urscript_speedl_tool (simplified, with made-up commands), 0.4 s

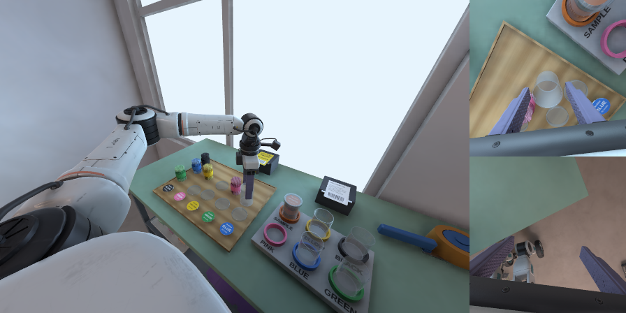R 462 231 -206, 0 100 0, 31 0 -95, 128. L 49 423 458, 0 100 0, 5 0 -100, 68. Base. Camera 503, 0 52 86, 100 0 0

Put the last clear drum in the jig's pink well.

right: speedl(in_tool([0.000, 0.000, 0.000, 0.00, 0.00, 0.00]), a=5)
right: rq_move(0)
left: speedl(in_tool([0.000, 0.000, 0.000, 0.00, 0.00, 0.00]), a=5)
left: rq_move(154)
set_base([0.000, 0.000, 0.000])
